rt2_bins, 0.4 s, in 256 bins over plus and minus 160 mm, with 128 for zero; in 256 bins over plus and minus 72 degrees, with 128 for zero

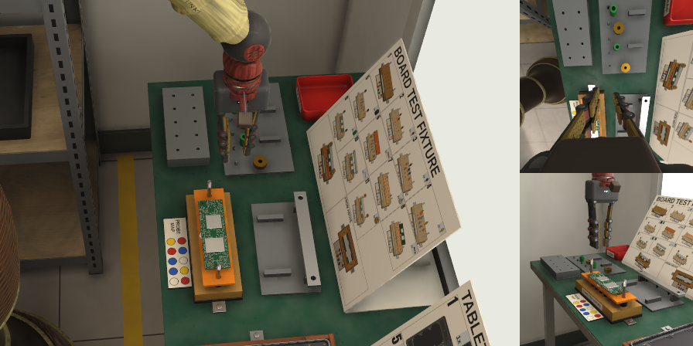R 589 -189 136, -2 -1 -100, 86 -51 -1, 28. Camera -51 -949 1386, 41 44 -80, 79 -61 7

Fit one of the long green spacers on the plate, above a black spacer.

0 177 172 101 128 128 129 201
